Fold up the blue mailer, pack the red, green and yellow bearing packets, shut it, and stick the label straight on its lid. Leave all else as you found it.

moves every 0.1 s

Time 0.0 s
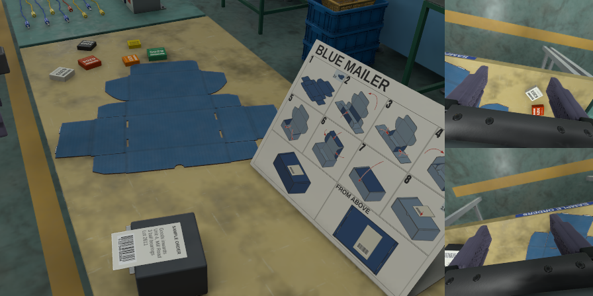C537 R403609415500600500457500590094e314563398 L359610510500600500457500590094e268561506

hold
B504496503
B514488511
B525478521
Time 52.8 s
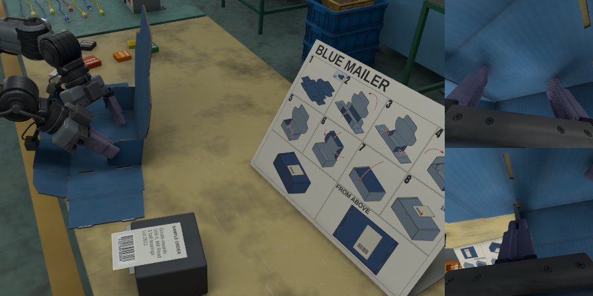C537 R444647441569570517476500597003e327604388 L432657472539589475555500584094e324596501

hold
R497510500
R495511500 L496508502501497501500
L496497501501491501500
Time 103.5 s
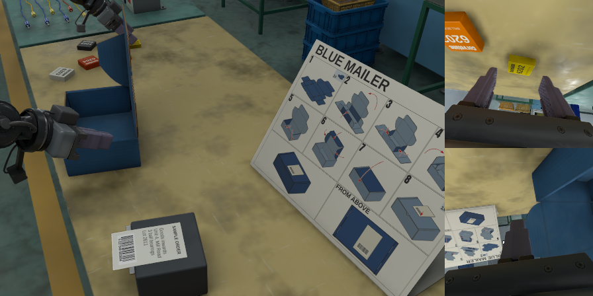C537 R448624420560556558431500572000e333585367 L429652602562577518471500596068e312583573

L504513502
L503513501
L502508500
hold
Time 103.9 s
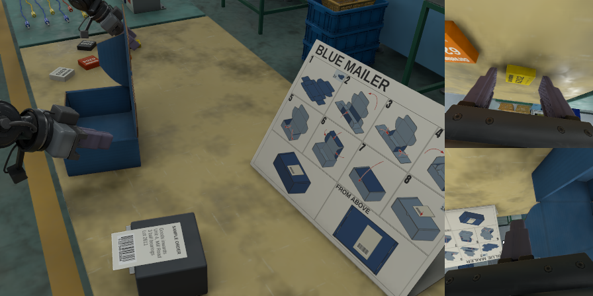C537 R448624420560556558431500572000e333585367 L430656602562577518471500596068e315583571

hold
L500500500500500500468
hold
hold
hold
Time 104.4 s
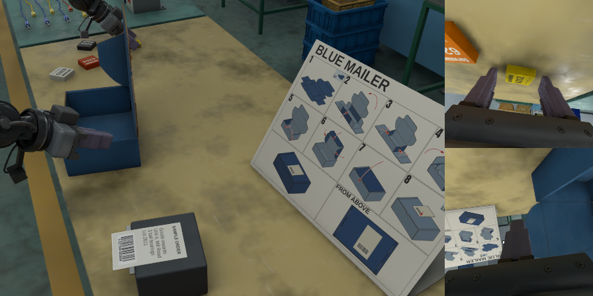C537 R448624420560556558431500572000e333585367 L430656603562576518471500596059e315583571

hold
hold
L500496500
L500478500
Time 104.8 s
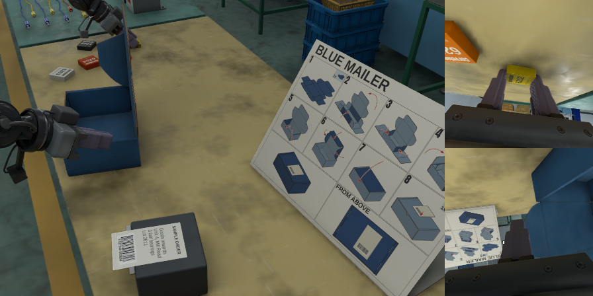C537 R448624420560556558431500572000e333585367 L430656602562576518471500596039e315583571

L500462501500500500494
L500471502e494493511
hold
L500500499
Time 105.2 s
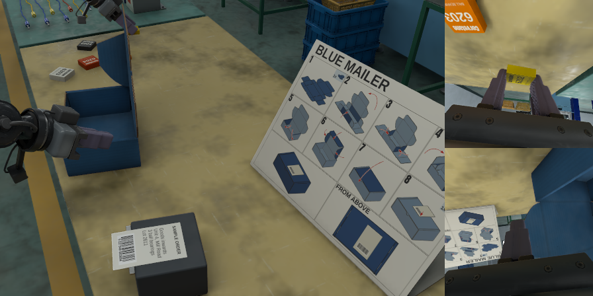C537 R448624420560556558431500572000e333585367 L430645603562577518471500596039e312581575

hold
hold
hold
L498484486
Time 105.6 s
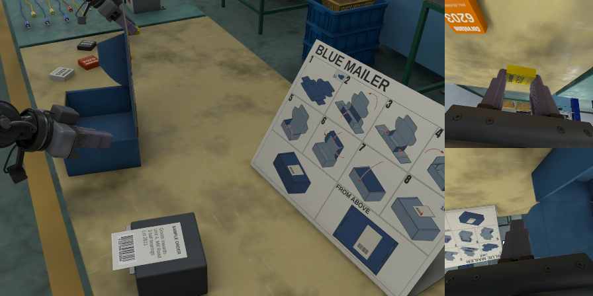C537 R448624420560556558431500572000e333585367 L430645603562577518471500596039e312581575

L495468471500501500500
L494470462
L493479457
L493488453500501500500
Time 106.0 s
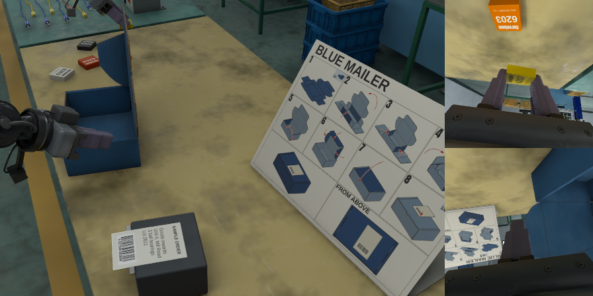C537 R448624420560556558431500572000e333585367 L427633587562576518472500596039e306583575

L493495451
L492498450
L492498450500501500500e495508491
L492498451
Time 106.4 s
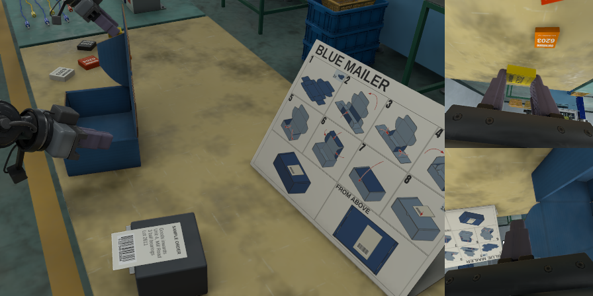C537 R448624420560556558431500572000e333585367 L423631565562577517474500596039e303588570

L493498452
L492499450500501500500
L492498450
L493498451
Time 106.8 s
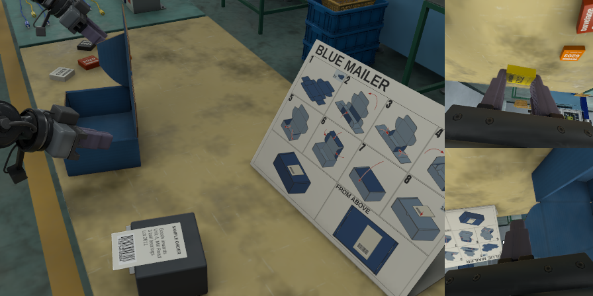C537 R448624420560556558431500572000e333585367 L420630543562576517474500597039e302591566

L493498451500501500500
L492498451e514499498
L492498451500501500500e518497499
L495498451e523496495
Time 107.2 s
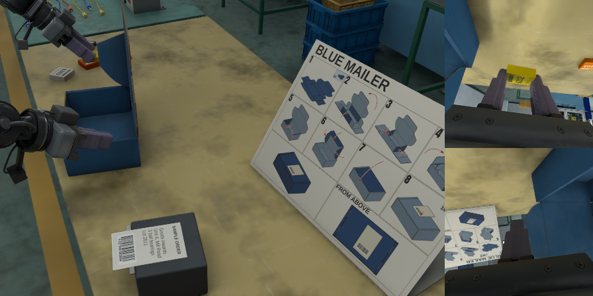C537 R448624420560556558431500572000e333585367 L416629520562576516475499597039e309591564

L498499451499501500500e527497491
L505499451
L513499453500501500500
L521499454
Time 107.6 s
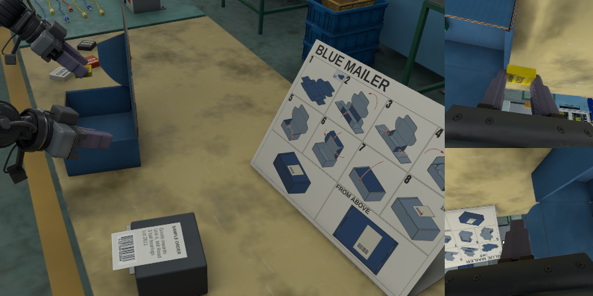C537 R448624420560556558431500572000e333585367 L418629499563576515476500597039e323590558

L525500456500501500500
L527503458
L527508462
L525521473
